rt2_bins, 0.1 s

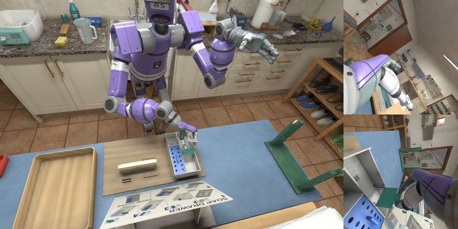R 602 -79 129, 73 -17 -66, 28 96 6, 11, tips 14 26 125, 16 60 126, 6 44 68, -10 38 60. L 563 140 565, 78 -63 3, -63 -78 2, 96, tips 15 12 123, 21 -106 124, 4 -106 125, -13 -107 122. Base. Camera 897 -399 863, -54 35 -77, 46 88 7

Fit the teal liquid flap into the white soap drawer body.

0 128 128 126 128 128 128 255 128 128 128 128 128 128 128 128 128 128 128 128 128 128 128 128 128 128 0 128 128 128 128 128 128 128 128 128 128 128 128 128 128 128
